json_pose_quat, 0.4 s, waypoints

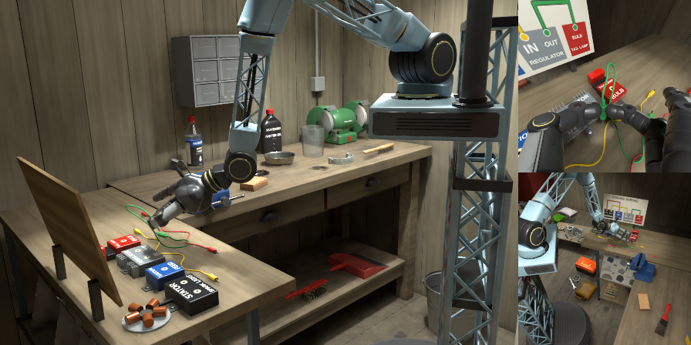R 690 431 101, 82 23 -53, 28 -96 1, 4, tips 0 -16 158, 30 105 171, 0 11 161, -30 105 171. Base. Camera 32 1384 510, 34 -91 -25, -94 -34 -4
{"arm": {"position": [0.690, 0.431, 0.101], "rotation": [0.063, -0.865, -0.128, -0.482], "gripper": 0.004, "thumb": [0.000, -0.016, 0.158], "index": [0.030, 0.105, 0.171], "middle": [0.000, 0.011, 0.161], "ring": [-0.030, 0.105, 0.171]}, "base": [0.000, 0.000, 0.000]}

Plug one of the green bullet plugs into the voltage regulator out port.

{"arm": {"position": [0.710, 0.472, 0.096], "rotation": [0.088, -0.767, -0.112, -0.626], "gripper": 0.000, "thumb": [0.000, -0.001, 0.148], "index": [0.030, 0.102, 0.172], "middle": [0.000, -0.013, 0.145], "ring": [-0.030, 0.102, 0.173]}}
